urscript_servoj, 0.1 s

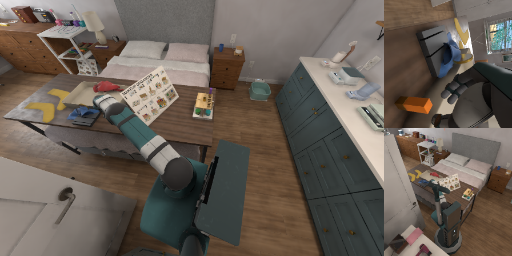R joints 22 75 43 14 -47, 816 -315 926, 13 -53 -84, 97 24 0, 30, tips 16 24 124, 22 69 125, 5 70 125. Torso joints 707. Base. Head -70 55. Camera -35 105 1648, 20 -54 -82, -94 -34 0
servoj([0.3777, 1.3100, 0.7479, 0.2466, -0.8188])
rq_move(176)
set_thumb([0.016, 0.024, 0.124])
set_index([0.022, 0.069, 0.125])
set_middle([0.005, 0.070, 0.125])
set_torso([0.707])
set_base([0.000, 0.000, 0.0000])
set_head([-1.2215, 0.9583])

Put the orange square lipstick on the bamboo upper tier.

servoj([0.3755, 1.3322, 0.7631, 0.2098, -0.8174])
set_base([0.000, 0.000, -0.0005])
set_head([-1.2199, 0.9589])
